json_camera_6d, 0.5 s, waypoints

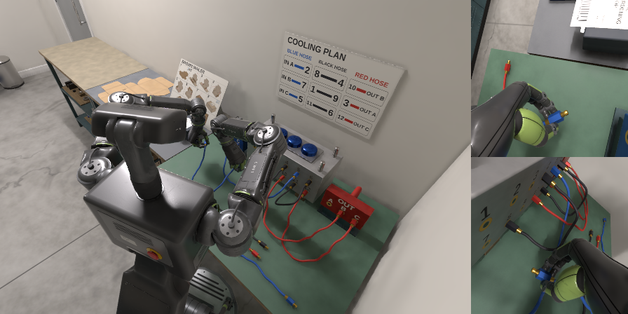R 4 42 1139, -9 62 78, 71 59 -39, 9, tips 14 34 124, 23 59 125, 5 57 125, -10 43 56, -22 41 51. L -149 -66 1228, 51 57 64, 85 -42 -32, 9, tips 14 -34 123, 24 -59 125, 7 -58 125, -10 -43 56, -22 -41 51. Base. Camera 922, 2 -71 -70
{"right": {"position": [0.004, 0.042, 1.139], "rotation": [0.702, -0.513, 0.494, 0.706, 0.592, -0.389], "gripper": 0.009, "thumb": [0.014, 0.034, 0.124], "index": [0.023, 0.059, 0.125], "middle": [0.005, 0.057, 0.125], "ring": [-0.010, 0.043, 0.056], "little": [-0.022, 0.041, 0.051]}, "left": {"position": [-0.149, -0.066, 1.228], "rotation": [-0.089, -0.712, 0.696, 0.853, -0.415, -0.316], "gripper": 0.009, "thumb": [0.014, -0.034, 0.123], "index": [0.024, -0.059, 0.125], "middle": [0.007, -0.058, 0.125], "ring": [-0.010, -0.043, 0.056], "little": [-0.022, -0.041, 0.051]}, "base": [0.000, 0.000, 0.000]}

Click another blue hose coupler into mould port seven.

{"right": {"position": [0.014, 0.039, 1.149], "rotation": [0.715, -0.499, 0.489, 0.692, 0.600, -0.401], "gripper": 0.000, "thumb": [0.018, 0.065, 0.111], "index": [0.021, 0.044, 0.119], "middle": [0.005, 0.043, 0.118], "ring": [-0.010, 0.043, 0.056], "little": [-0.022, 0.042, 0.051]}, "left": {"position": [-0.150, -0.066, 1.228], "rotation": [-0.091, -0.712, 0.696, 0.853, -0.417, -0.315], "gripper": 0.000, "thumb": [0.019, -0.061, 0.112], "index": [0.021, -0.044, 0.119], "middle": [0.006, -0.045, 0.118], "ring": [-0.010, -0.044, 0.055], "little": [-0.021, -0.041, 0.051]}, "base": [0.000, 0.000, 0.000]}
